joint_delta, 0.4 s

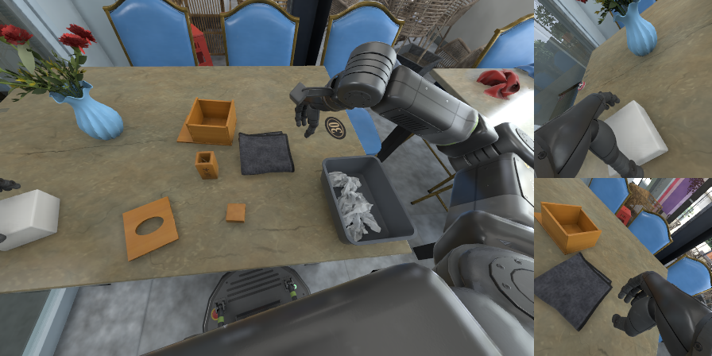R joints 76 61 -55 128 59 -90 58, 467 -238 147, -1 0 -100, 100 0 -1, 30, tips 15 24 124, 21 69 125, 4 69 125, -13 69 122, -28 71 109. L joints 121 97 -116 109 69 -54 29, 441 506 74, -1 0 -100, -99 -17 1, 96, tips 15 21 118, 21 -116 117, 4 -118 117, -13 -118 115, -28 -115 94. Torso joints 191. Base. Camera 138 -20 498, 48 -18 -86, -27 -96 4

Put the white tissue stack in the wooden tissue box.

R500500500500500500500499t500500500i500500500m500500500r500500500l500500500 L481497485496484532514500t500500500i500500500m500500501r500501500l500500500 B500500500
